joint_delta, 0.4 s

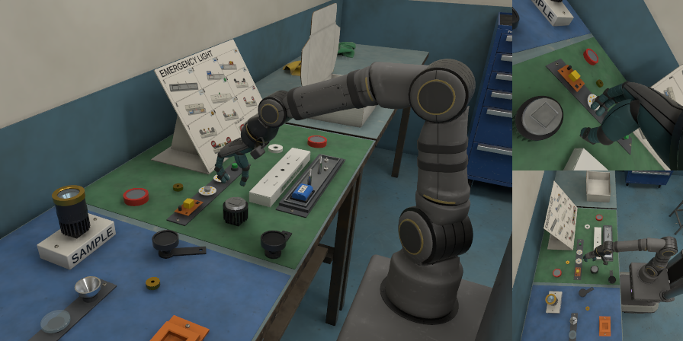R joints 43 1 38 112 -1 30 -6, 499 -35 853, -1 -7 -100, 100 0 -1, 32, tips 13 17 104, 20 62 105, 5 60 105. Torso joints 352. Base. Camera 59 757 1357, 38 -80 -47, -90 -44 1

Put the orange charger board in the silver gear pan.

R339692477324261527755498t500501500i500499500m500500500 B500500500
